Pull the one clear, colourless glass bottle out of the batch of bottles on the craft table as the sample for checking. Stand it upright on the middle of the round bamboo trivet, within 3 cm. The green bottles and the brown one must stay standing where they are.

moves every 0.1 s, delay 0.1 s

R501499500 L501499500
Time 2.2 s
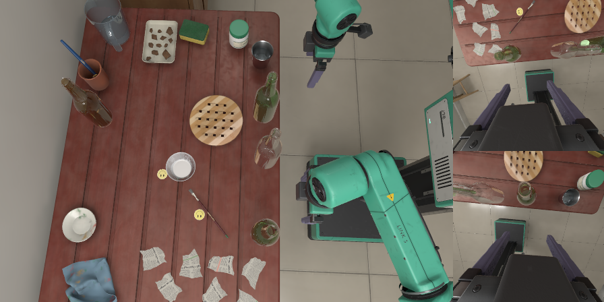C575 R555699359500600500504500600080e617630396 L545691274500600500504500600080e591642216

L501500504500500503500
L500501511500500507500
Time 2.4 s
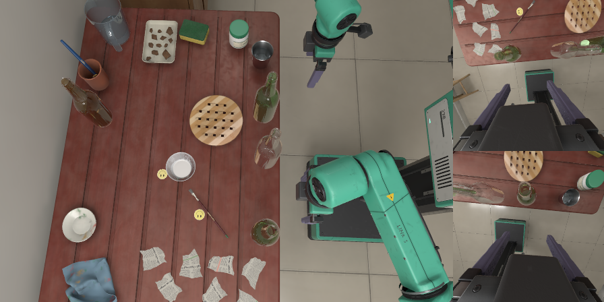C575 R555699359500600500504500600080e617630396 L545691274500600500504500600080e591642216

L499502519501500512500
L498503527501500516500
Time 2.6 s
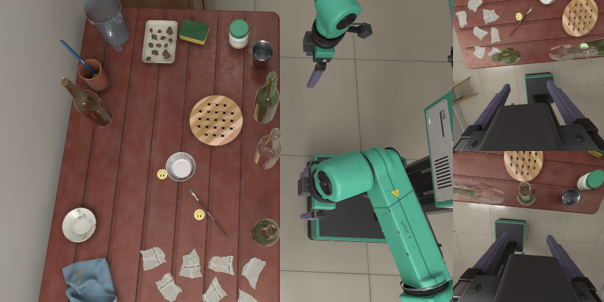C575 R555699359500600500504500600080e617630396 L545691277493600500504500600080e591642216

L497503530501500519500
L497503531501500520500
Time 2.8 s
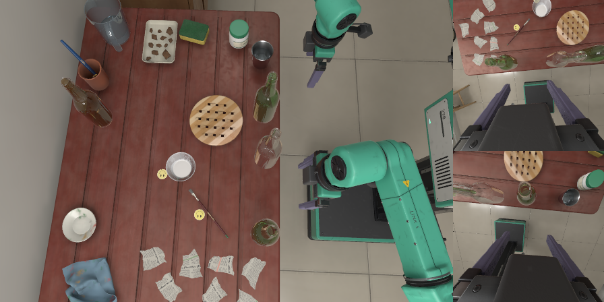C575 R556699359500600500504500600080e617630396 L544692283481598500504501600080e590641217

L498503531502500519500
L498502531502501519500e494493515
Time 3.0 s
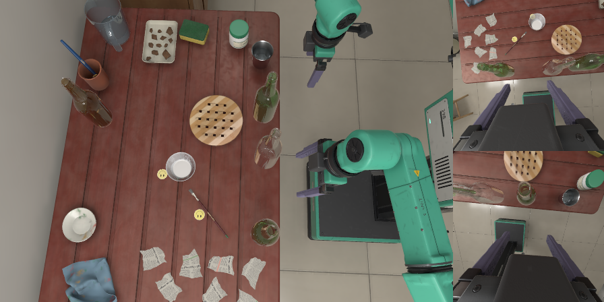C575 R556699359500600500504500600080e617630396 L543693290466594501504501600080e589641219

L498502531501501519500
L498501531501500520500
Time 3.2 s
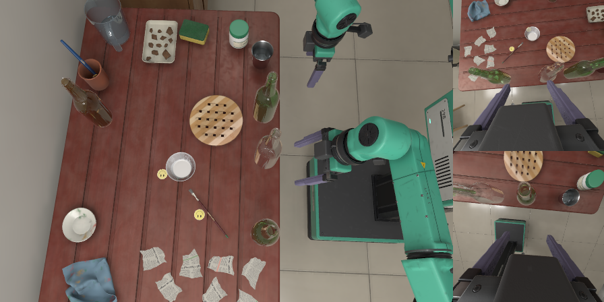C575 R555699359500600500504500600080e617629396 L542694299451587501504501600080e587638225

L498502531502500520500
L498501531502501519500
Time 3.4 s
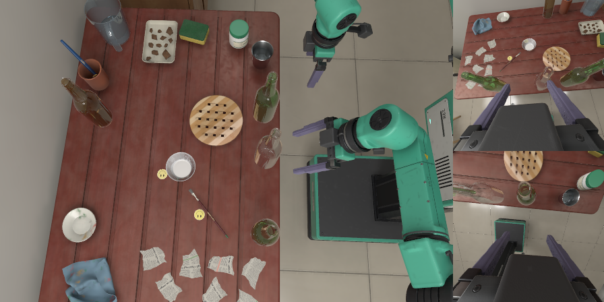C575 R555699359500600500504500600080e617629396 L542694304441581502504501600080e586638228

L499500527502501517500
L500500522501500515500
